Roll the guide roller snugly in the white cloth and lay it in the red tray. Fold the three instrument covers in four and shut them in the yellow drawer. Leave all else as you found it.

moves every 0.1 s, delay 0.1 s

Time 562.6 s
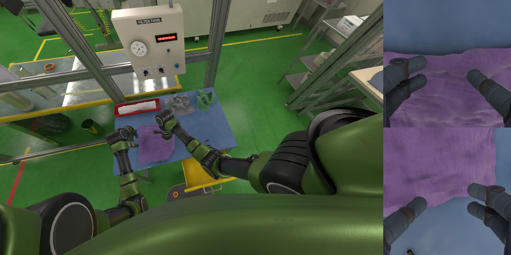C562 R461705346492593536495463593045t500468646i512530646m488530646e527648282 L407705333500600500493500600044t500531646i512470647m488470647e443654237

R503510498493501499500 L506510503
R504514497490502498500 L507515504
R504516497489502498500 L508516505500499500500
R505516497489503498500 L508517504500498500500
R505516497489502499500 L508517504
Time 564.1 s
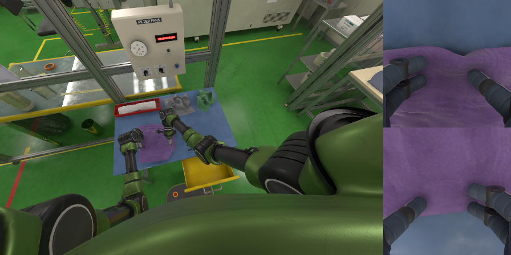C562 R464721344499600503499497600045t500468646i512530646m488530646e518639298 L412721337500600499490501600044t500531646i512470647m488470647e442654238

R501500499
hold
hold
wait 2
R501500499 L500501500
R501501499 L500502500
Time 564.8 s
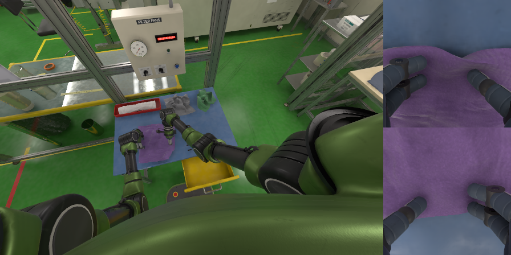C562 R464721344500600502499498600045t500468646i512530646m488530646e518638298 L412721337500600500490500600044t500531646i512470647m488470647e442654238

R501502499 L501503499
R501503499 L501503499
hold
L501502499
hold
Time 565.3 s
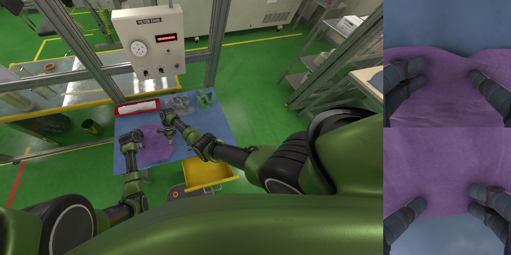C562 R464722345499600502499498600045t500469645i512530646m488530646e517638299 L412722337499600499490500600044t500531646i512469646m488470647e442654239

Lm500499500
hold
hold
Rt500505500i500496500m500495500 Lt500495500i500504500m500505500
hold
Ri500496500 Lt500495500
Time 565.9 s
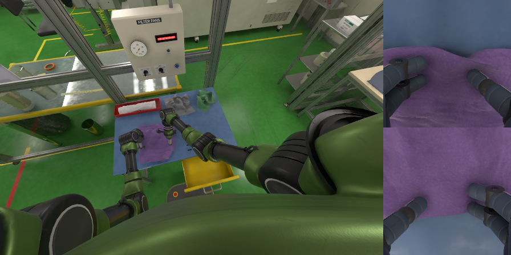C562 R464722345499600501499499600039t500472645i512528646m488526646e517638299 L412722337499600499490501600038t500528646i512472646m488473646e442654239

R501502500t500505500i500496500m500495500 Lt500495500i500504500m500505500
Ri500496500m500495500 Lt500495500i500504501m500505500
Rt500504500i500496500 Lt500495500
Rt500504500i500496500m500495500 Lt500495500i500504501m500505500
Rt500504500i500496500m500495500 Lt500495500i500504500m500505500
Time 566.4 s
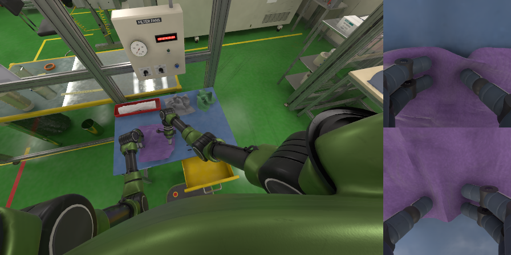C562 R464722345499600501499499600029t500476645i512523646m488521646e517638299 L412722337499600499490501599028t500522646i512475646m488478646e442654239

Rt500504500i500496500m500495500 Lt500495500i500505500
Rt500504500i500496500m500495500 Lt500495500i500504500m500505500
Ri500496500m500495500 L501501499t500495500i500504500m500505500
Rt500503500i500496500m500495500 Lt500495500i500504501m500505500
Rt500503500i500496500m500495500 L501502498t500495500i500504501m500505500
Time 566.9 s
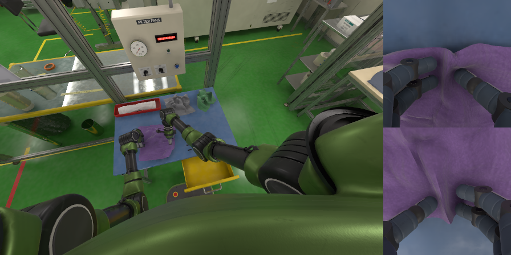C562 R464722345499600502499498600018t500481645i512517646m488514646e517638299 L412722337499600500490500600015t500515646i512481646m488485647e442654239

R502502498t500503501i500496500m500496500 Lt500495500i500504500m500505500
Rt500503501i500496500m500496500 Lt500495500i500504500m500505500
Rt500503501i500496500m500496500 Lt500495500i500504500m500505500
R501503499t500504500i500496500m500496500 Lt500495500i500504501m500505500
Rt500504500i500496500m500495500 Lt500495500i500504501m500505500
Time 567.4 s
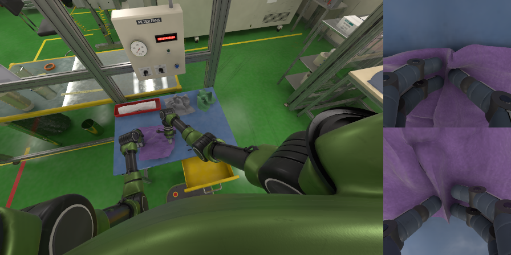C562 R464722345499600502499498600007t500486645i512512646m488509646e517638299 L412722337499600500490500600002t500509646i512487646m488491647e442654239

R501502499t500504500i500496500m500495500 Lt500494500i500504501m500505500
Ri500496500m500496500 Lt500493500i500505500m500506500
Rt500503500i500496500m500496500 Lt500498499i500506500m500507499
Rt500504500i500495500m500495500 Li500507499m500503498
Rt500502500i500495500 L501503498i500508499
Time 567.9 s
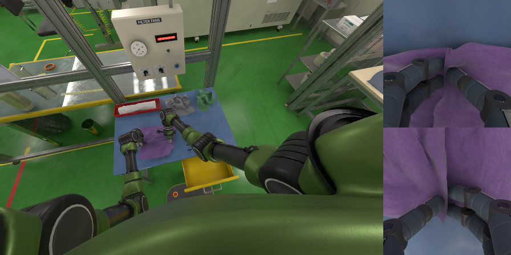C562 R463722345499600502499498600000t500489645i512508647m488504647e517638299 L412722337499600500490500600000t500509647i512491648m488492648e442654239

R502503499t500499500i500494500 Lt500493497i500504498m500506498
Ri500493499m500499499 Lt500485494i500508496m500512496
R502503499t500504498i500496498m500496498 Lt500477489i500514493m500518492
Rt500513494i500491495m500491495 Lt500474486i500517491m500521490
R502502498t500521490i500486492m500485492
Rt500523489i500484491m500483491
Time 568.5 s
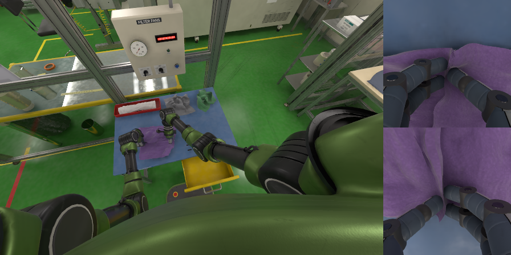C562 R464722345499600502499498600000t500488645i512504647m488503647e517638299 L412722337500600500490500600000t500508647i512492647m488492648e442654239

hold
R501502499
hold
hold
hold
hold
R501503498
hold
R501502498
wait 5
R501503499
hold
R501502499
hold
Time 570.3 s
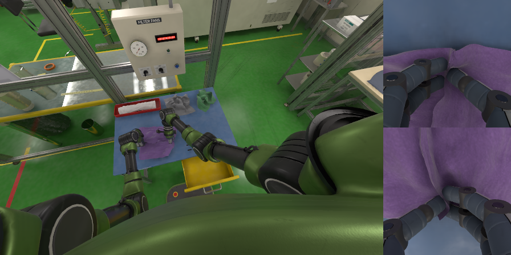C562 R464722345500600502499498600000t500491644i512503646m488502646e517638299 L412722337500600500490500600000t500508647i512492647m488492648e442654239

hold
R501495500504500501500 L500496499502500500500
R501488501509499502500 L500489500504500500500
R501482502513499503500 L499482500505501501500
R502478502514499504500 L499478501506501501500
R502478502514499504500 L499477501506501502500
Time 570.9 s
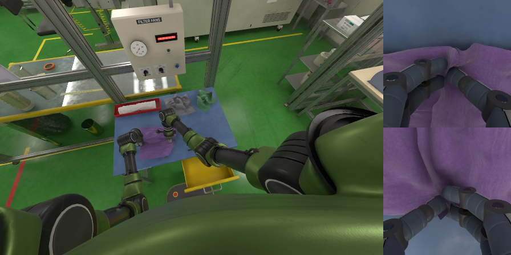C562 R464717345497599514498486599000t500491644i512503646m488502646e522643292 L412717337499600505491495599000t500508647i512492647m488492648e443654236

R501478503514499503500 L499478502506501502500
R500479506512499503500 L499479504506501502500
R499480508511499502500 L498480505506501501500
R499480510510499502500 L498481506506502501500
R499481509509499502500 L498481506506502502500
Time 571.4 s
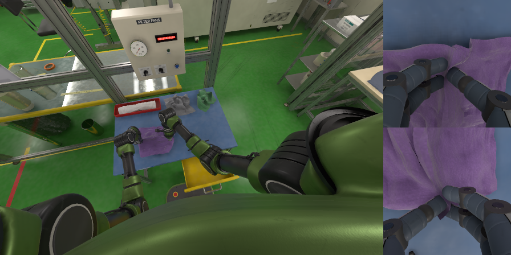C562 R463708349492595532498468595000t500491644i512503646m488502646e526647285 L411708340497599514493486599000t500508647i512492647m488492648e444654234

R499481510509499502500 L498481507506502502500
R499481510509499502500 L498481507506502502500
R499482510509499501500 L498481508506502502500
R499482510509499501500 L498481508506502502500
R498482511508499501500 L498481508506502502500
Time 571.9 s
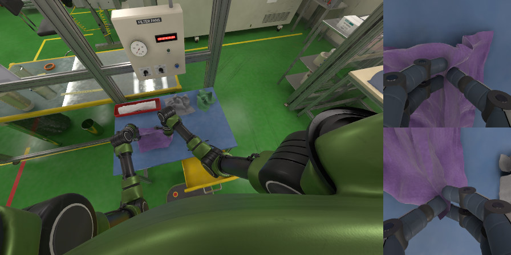C562 R463701354490590542497458590000t500491644i512503646m488502646e528648284 L410701343495597522496478597000t500507647i512492647m488492648e444654233

R498482511508499502500 L498481508506502502500
R498482512508499502500 L498482509505501502500i500517492
R498482512507499502500 L498482510505501502500
R498482513507500501500 L498483510504501501500
R498482513506500501500 L498482511505502501500
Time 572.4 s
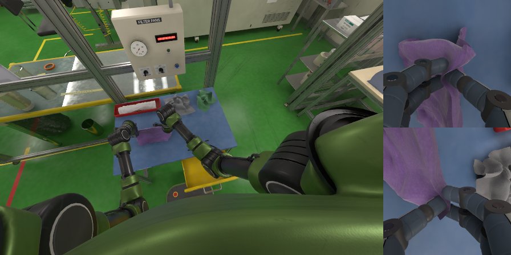C562 R461693359487585551497448585000t500491644i512503646m488502646e528648284 L408693347493595529499471596000t500506646i512493646m488492648e444654234

R498483513506500501500 L497483511504502501500
R498483513506500502500 L498483511505501502500t500477487
R498483513506500502500 L497482511505501502500
R498484513506500501500 L498483511504501502500
R499488509 L498488507503501501500
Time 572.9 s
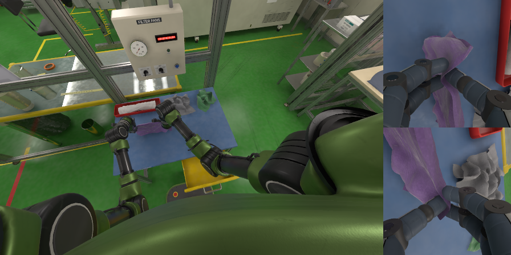C562 R460686366485580559498440580000t500491644i512503646m488502646e527647285 L407686353492593536501464593000t500506646i512493646m488492648e443654237

hold
hold
L501499500
hold
hold
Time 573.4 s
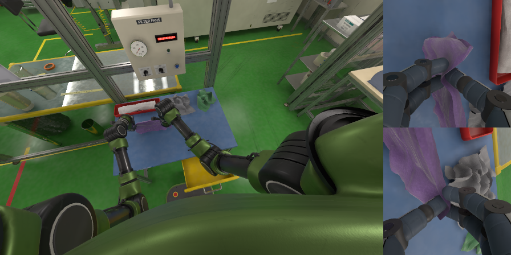C562 R460685366486579559498440580000t500491644i512503646m488502646e526646286 L407685354492593537502463593000t500506646i512493646m488492648e443654237

L501499499
hold
hold
hold
hold
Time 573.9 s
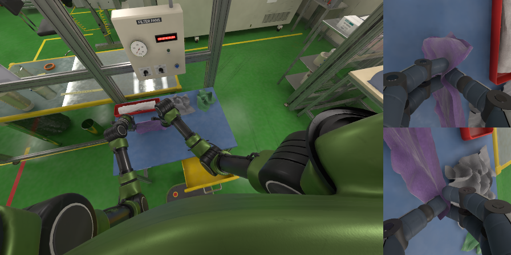C562 R460685366486579559498440580000t500491644i512503646m488502646e526647285 L407685354492593537502463593000t500506646i512493646m488492648e443654237

hold
hold
hold
hold
hold
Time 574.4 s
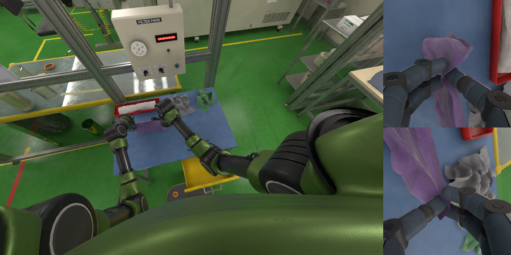C562 R460685366486579559498440580000t500491644i512503646m488502646e526647286 L407685354492593537502463593000t500506646i512493646m488492648e443654237

hold
hold
hold
hold
hold
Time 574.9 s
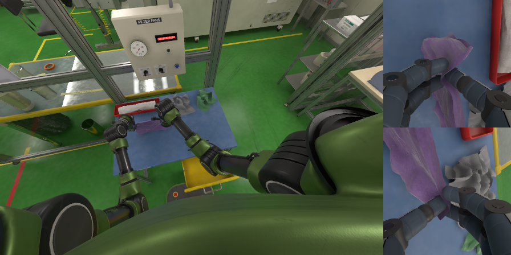C562 R460685366486579559498440580000t500491644i512503646m488502646e526647286 L407685354492593537502463593000t500506646i512493646m488492648e443654237

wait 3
R502500500 L501499500
R506499506 L505498506
R510499513500500501500 L509498513
R514498518 L513497518500500501500
R515499520 L514498520
R515500518i500486493 L513499518
R514501516501500500500 L512500516
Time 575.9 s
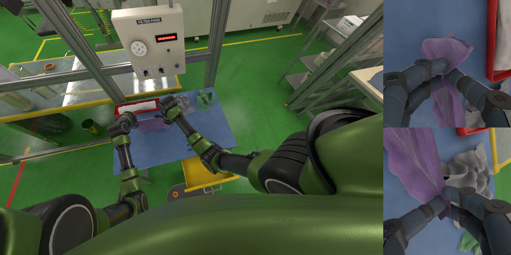C562 R464685372485579559499440580000t500491644i512503646m488502646e527646288 L410685360491593536502464593000t500506646i512493646m488492648e441654242

R512504511 L509503510501501501500
R510507507502501500500 L507506506502501501500
R508511501 L505510500503500501500
R507513497502501500500 L503513496503500501500
R506514493 L502514491
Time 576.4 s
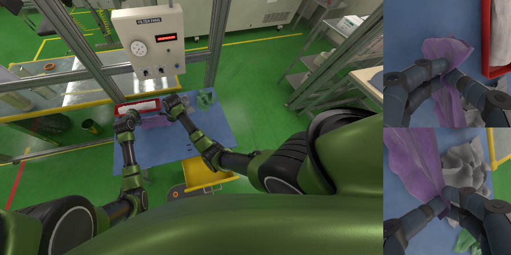C562 R468688376485578561499439579000t500491644i512503646m488502646e529646288 L414687363491592538503462592000t500506646i512494646m488492648e442654242

R506514490502500500500 L502514489502500501500
R506514488 L502514486502500501500
R507514487 L502514486503500501500
R507515486501500500500 L502515484
R506515485 L502514484
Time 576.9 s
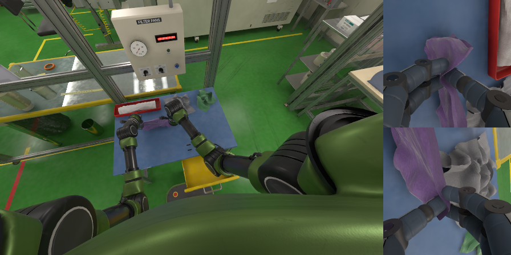C562 R469693372485577562499437578000t500491644i512503646m488502646e532649284 L415693359490591541503459591000t500506646i512494646m488492648e443654236

R506515485 L502515484502500501500
R506515484501500500500 L502515483
R507515484 L502516483503499501500
R507516484502501500500 L502515482503499501500
R507516483 L503516482503500501500
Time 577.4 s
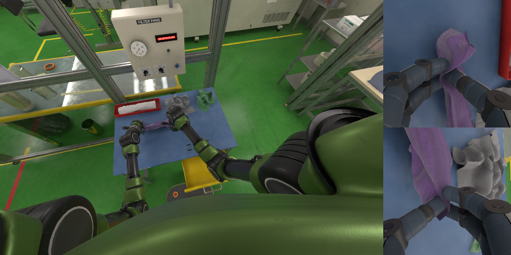C562 R471700366484576563499436577000t500491644i512503646m488502646e535651278 L417700353489589544503456590000t500506646i512494646m488492648e445654229

R506516483502500500500 L503515482503500501500
R506516483 L502516482
R506516484502500501500 L502515483503500501500
R507516483 L502516482
R507516483 L503515482503500501500
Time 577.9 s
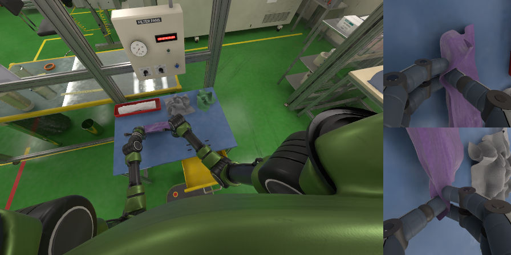C562 R472706360483575565500435576000t500491644i512503646m488502646e539652272 L418706347489588547504453588000t500506646i512493646m488492648e447654222

R506514483501500500500 L503514482
R506513483502500500500 L502513483503499501500
R506512483 L502512483
R506512483 L502512482503499502500
R506512484502501500500 L502511482
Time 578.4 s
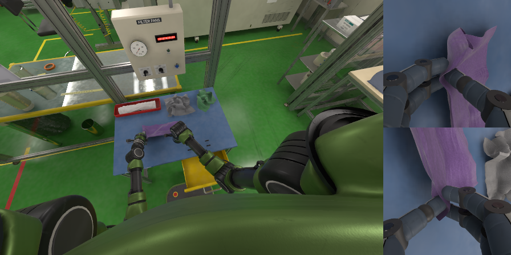C562 R474712354483573566500433574000t500491644i512503646m488502646e543653267 L420712341488586550504450587000t500506646i512493646m488492648e449653216

R506512484 L503511482502500501500
R506511484502500500500 L503510484502500501500
R507511484 L502510484503500501500
R506510485501500500500 L502509485
R506509486501500500500 L501508485503500501500
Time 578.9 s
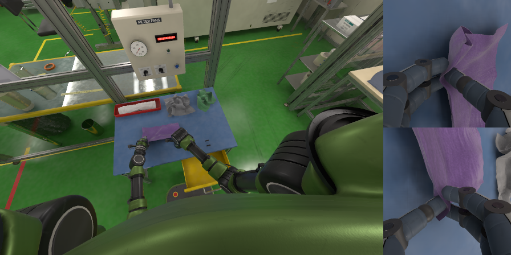C562 R475717348483572568500432573000t500491644i512503646m488502646e547654263 L421716335488584553505447585000t500506646i512493646m488492648e451651211

R505508486 L501508486
R505507487502500500500 L501507487503499501500
R504505490 L500505490
hold
hold
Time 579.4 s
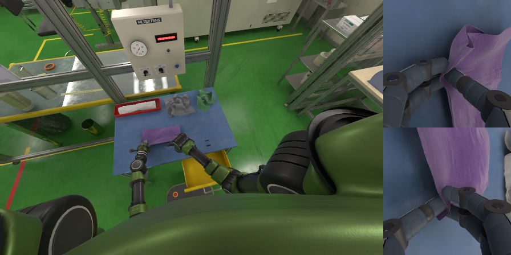C562 R476720343483570569501430572000t500491644i512503646m488502646e550654260 L422720330487582556505444583000t500505646i512493646m488492648e452650208

hold
hold
Rt500517491i500489494m500487493 L499499498t500481489i500513494m500518491
R502500499t500505496i500501498m500500497 L499498498t500495495i500502497m500505495
Rt500491500i500514500m500515500 Lt500512499i500489500m500491498
R502499499t500486501i500519501m500520500 L499498499t500517500i500485501m500486499
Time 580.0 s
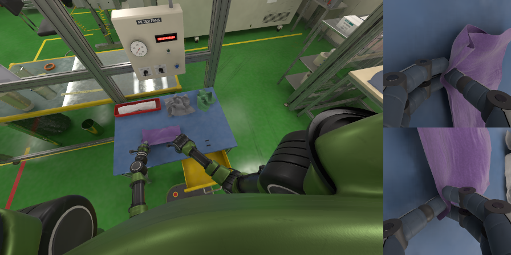C562 R476720343483570569501430572000t500491644i512504645m488503645e550654260 L422720330487582556505444583000t500506645i512493646m488491647e452650207

Rt500484502i500519501m500520501 L499498499t500519501i500483501m500484500
R501498499t500491501i500511501m500511501 L500498498t500511501i500491501m500490501
R502498498t500495501i500504501m500504501 L499497498t500504500m500497500
R503498497t500496501 L499497497
R504496497499501501500t500496501i500499500 L498495497499501500500t500499500
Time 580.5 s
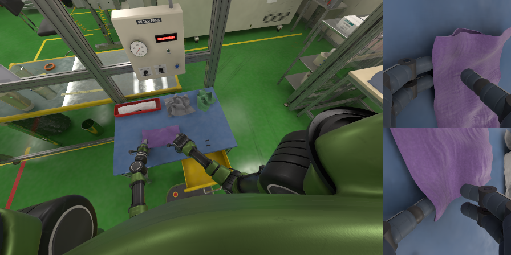C562 R477719343483570569501430571027t500479645i512523647m488523647e551654260 L422719329486582556505444583029t500524645i512477647m488478647e452650207

R505494497498502501500t500496502 L498493496498501500500
R505490497496503502500 L499489497496503500500
R504487496494505503500t500500501 L499487496494504501500
R504485496493506504500t500502499 L499485496492505501500
R504484495492507504500 L498484495490504501500
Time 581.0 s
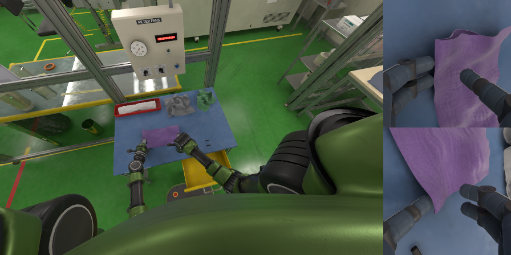C562 R479716341484573566505434575030t500475646i512522646m488522647e551654259 L421715328488584552508448585028t500523645i512477647m488478647e453650207

R504483495492507504500 L498483495490504501500
R504483495493507504500 L497484495490503501500
R503488497495505503500 L498489496493503500500
R502493498 L499494497496501500500
L500498498
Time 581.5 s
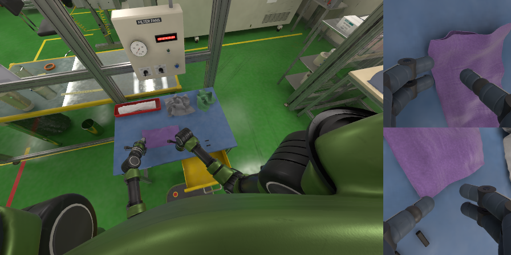C562 R480710340485579560516442580028t500477645i512522646m488522647e552654259 L420710326490590542513460591028t500523645i512477647m488478647e454650208

hold
hold
R494496502495506502500t500495500i500504500m500504500 L493495503497505501500t500505500i500496500m500495500
R487492505490511504500t500487500i500513500m500512500 L486491506493509501500t500509500i500492500m500492500
R481489508487516505500t500485500i500516500m500515500 L479487509491512501500m500492500
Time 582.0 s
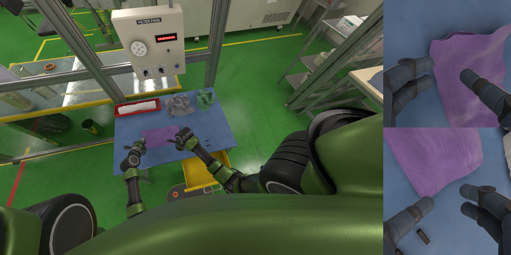C562 R479709340486580558519445581032t500475645i512524646m488524647e549654261 L419709327490591540515462591032t500525645i512476647m488476647e453651211

R479489508486517506500t500488500 L477488509489512501500
R479489508485518506500 L477488509489513502500
R479488507485518506500 L477487509489513502500
R480488507485518506500i500501500 L478486509489513502500
R480489507485517506500 L479486509490513501500
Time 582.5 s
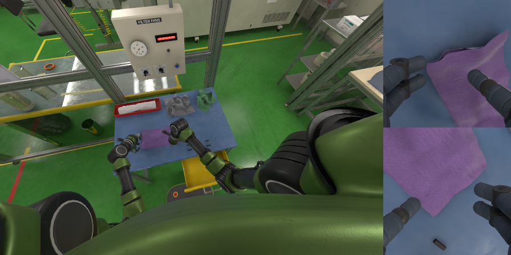C562 R471705343492590543544465583060t500461645i512538646m488537647e541653271 L410704330494596527533476591045t500532645i512470647m488470647e449654225

R479491508486518506500 L479487508490512501500
R479493508487519505500 L479489508491512501500
R479496508488520503500 L480489507492511500500
R479497507489521502500 L481490507493511500500
R479498507490521502500 L482490506494511500500
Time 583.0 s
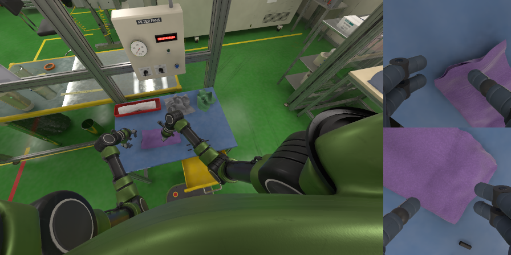C562 R462702346495596526567484573060t500461645i512538646m488537647e533650280 L401700333497599515549488587045t500532645i512470647m488469647e441654239

R479499507491521502500 L482490507495511500500
R480500507491521502500 L482490507495511500500
R480500508491522501500 L482491507495511500500
R479500508490522501500 L482491507494511500500
R479501508490522501500 L483491507494511499500
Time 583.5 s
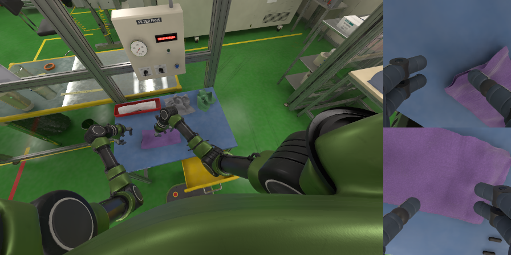C562 R453703349500599513586493550060t500461645i512538646m488537647e526646287 L393696336499600508562495578045t500532645i512470647m488469647e432652249

R479501507490521502500 L483490507494511499500
R481500507491520502500 L484491506495510499500
R487499505494514502500 L489493504497507500500
R494499502497508501500
hold
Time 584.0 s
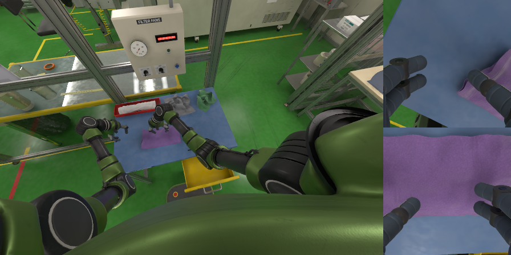C562 R446703352500600500597500525060t500461645i512538646m488537647e521642292 L387693339500600501572499569045t500532645i512470647m488469647e426649257

L501498499
hold
hold
hold
R500506499500501500500
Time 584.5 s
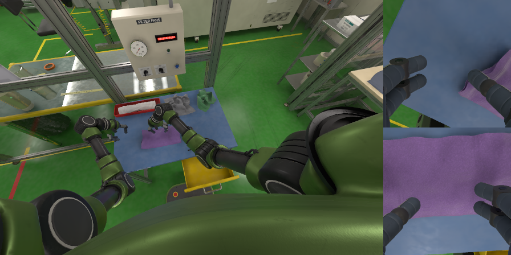C562 R445703352500600500597500524060t500461645i512538646m488537647e521642292 L387693339500600500572500569045t500532645i512470647m488469647e426649258

R500513497500502500500
R500518496500503500500
R500520495
R499520496501503500500
R499520496501503500500
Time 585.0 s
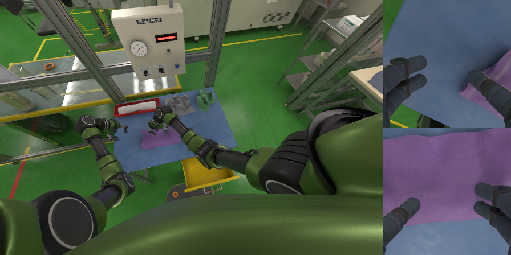C562 R445710351500600500598500521060t500461645i512538646m488537647e521642292 L387693339500600500572499569045t500532645i512470647m488469647e426649258

R499519496501503500500
R500517496500503500500
R500515497
R500513497
R500511498
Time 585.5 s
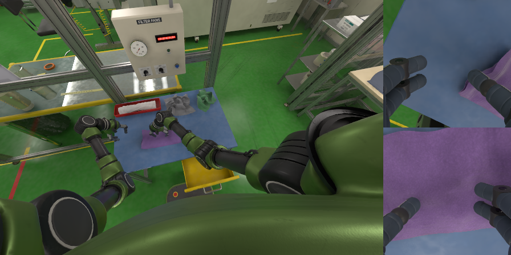C562 R444718349501600500599499517060t500461645i512538646m488537647e520642292 L387693339500600500572499569045t500532645i512470647m488469647e426649258

R501509499
R501508500
R502508499
R501505499
hold
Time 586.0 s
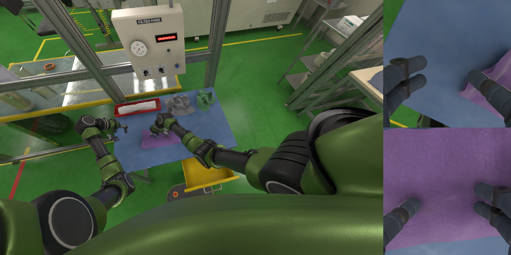C562 R444721349501600500599499517060t500461645i512538646m488537647e519642292 L387693339500600500572499569045t500532645i512470647m488469647e426649258

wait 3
R501501500
R501502500
R501503500
R502504499
hold
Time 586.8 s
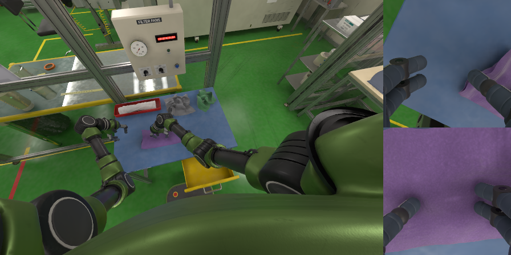C562 R444722350500600500599500517060t500461645i512538646m488538647e519641293 L387693339500600501572499569045t500532645i512470647m488469647e425649258

R502503499
Rm500501500
hold
hold
Rt500505500i500495500m500495500
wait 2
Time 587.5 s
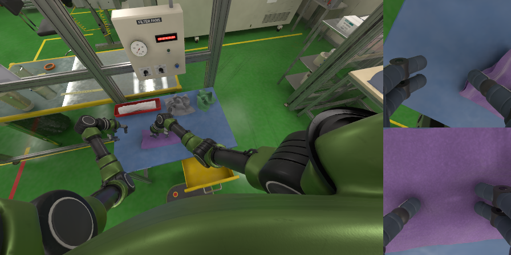C562 R444722350500600500599500517056t500463645i512536646m488536646e518641293 L387693339500600501572499569045t500532645i512470647m488469647e425649258

Rt500505500i500495500m500495500
Rt500505500i500495500m500495500
hold
Rt500505500i500495500m500496500
R503502498500500500500m500496500
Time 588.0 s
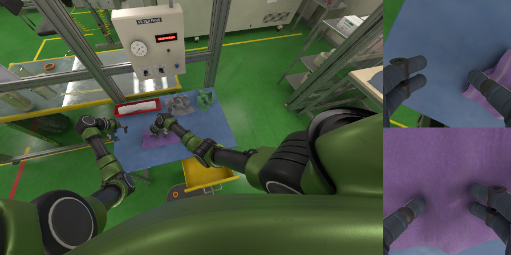C562 R444722350500600500599500517046t500468645i512531646m488531646e519641293 L387693339500600500572499569045t500532645i512470647m488469647e425649258

Rt500504500i500496500m500496500
R502503498t500504500i500496500m500496500
R502503498t500504500i500496500m500496500
Rt500504500i500496500m500496500
Rt500504500i500496500m500496500
